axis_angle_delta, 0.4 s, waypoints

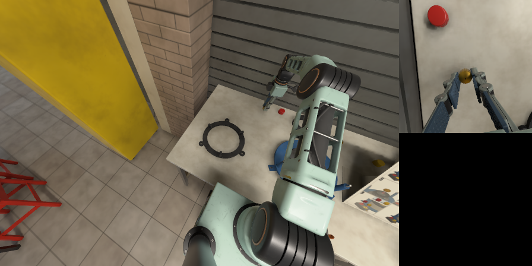R 694 95 61, 0 0 -100, -95 -32 0, 25. Base. Camera -20 169 711, 45 25 -86, 49 -87 0

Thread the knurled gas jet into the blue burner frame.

position: -6.5 -6.8 2.9; rotation: 0.02 0.00 1.00 9.6; gripper: 0.0
base: 0.0 0.0 0.0
